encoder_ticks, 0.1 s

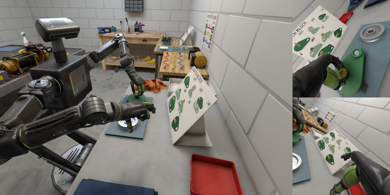R joints 82 75 -66 100 116 -47 -28, 520 -278 183, 32 32 -89, 62 65 45, 96, tips 15 -12 123, 24 105 124, 6 106 125, -10 40 66, -22 39 60. L joints 126 50 -123 130 73 -48 57, 415 128 77, 0 0 -100, -87 49 1, 27, tips 14 -26 124, 23 -68 125, 6 -68 124, -10 -43 56, -22 -41 51. Torso joints 276. Base. Camera 608 -769 575, -12 86 -50, 99 15 2
2977,2897,1301,3191,3367,1514,1732,96,15,-12,123,24,105,124,6,106,125,-10,40,66,-22,39,60,3486,2618,643,3526,2881,1498,2702,27,14,-26,124,23,-68,125,6,-68,124,-10,-43,56,-22,-41,51,276,0,0,2048

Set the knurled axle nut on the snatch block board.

2977,2897,1301,3190,3367,1514,1732,96,15,-12,123,24,105,124,6,106,125,-10,40,66,-21,39,60,3478,2571,662,3548,2814,1385,2944,12,17,-41,121,22,-62,124,6,-62,123,-10,-42,56,-21,-41,51,276,0,0,2048
